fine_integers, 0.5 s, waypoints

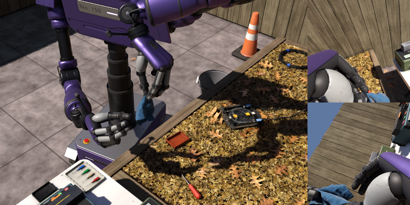R 598 399 922, -32 87 37, 94 34 0, 34, tips 26 52 218, 42 112 220, 11 112 220, -17 70 116, -37 68 104. L 553 502 1087, 23 -2 -97, -8 -100 0, 0, tips 27 -68 217, 42 -89 219, 11 -88 218, -18 -75 98, -39 -73 89. Camera 1665 1085 2066, -69 -35 -63, -45 89 0
59754,39917,92164,-7216,-10334,-10674,3398,2595,5176,21776,4185,11224,21973,1091,11163,21962,-1733,6991,11623,-3705,6798,10440,55326,50170,108696,31080,-1303,3649,0,2662,-6825,21709,4195,-8927,21880,1102,-8834,21826,-1772,-7470,9817,-3863,-7323,8919

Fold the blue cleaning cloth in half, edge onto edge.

60285,40516,92294,-7260,-10333,-10677,3340,2612,5224,21772,4183,11229,21971,1089,11168,21958,-1748,7093,11525,-3650,6792,10451,55367,50118,108789,31288,3896,3465,0,2839,-8422,21162,3974,-8191,21590,995,-8196,21485,-1735,-7469,9773,-3784,-7317,8918
